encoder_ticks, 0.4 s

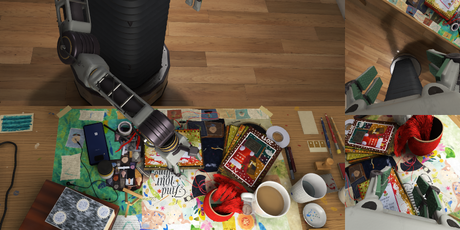R joints 51 34 -17 57 52 -80 -6, 783 -453 81, 43 24 -87, 6 -97 -24, 66. L joints 114 10 -90 83 -67 96 -105, 500 -90 344, 0 0 -100, 0 -100 0, 112. Torso joints 251. Camera 890 -808 1028, -24 42 -88, 75 66 11
2624,2435,1858,2698,2644,1140,1984,66,3348,2161,1022,2997,1288,3146,851,112,251

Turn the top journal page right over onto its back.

2604,2435,1863,2706,2649,1155,1976,66,3348,2161,1021,2996,1288,3146,850,112,251
